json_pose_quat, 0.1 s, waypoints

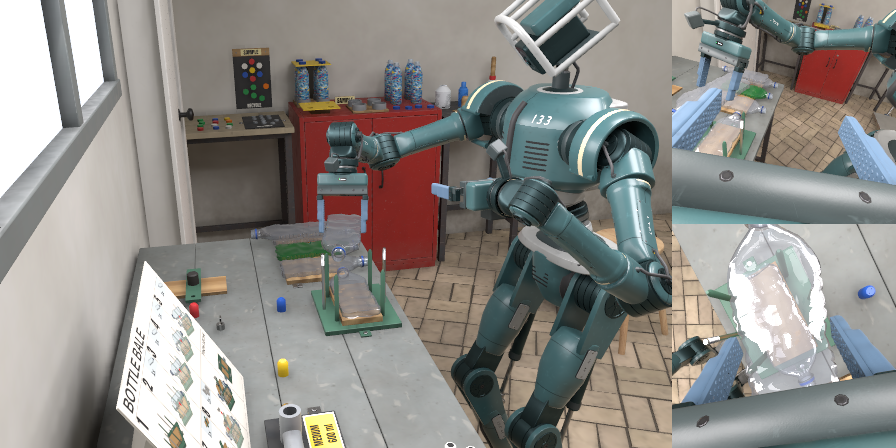R 558 -40 191, 17 36 -92, 91 -43 0, 83. L 407 216 343, -1 -99 -16, -100 2 -4, 110. Base. Camera 1054 1232 728, -33 -87 -36, -93 36 -2
{"right": {"position": [0.558, -0.040, 0.191], "rotation": [0.111, -0.826, -0.524, -0.173], "gripper": 0.083}, "left": {"position": [0.407, 0.216, 0.343], "rotation": [0.451, 0.524, -0.552, 0.466], "gripper": 0.110}, "base": [0.000, 0.000, 0.000]}

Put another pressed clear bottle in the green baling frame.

{"right": {"position": [0.552, -0.019, 0.192], "rotation": [0.118, -0.801, -0.562, -0.168], "gripper": 0.082}}
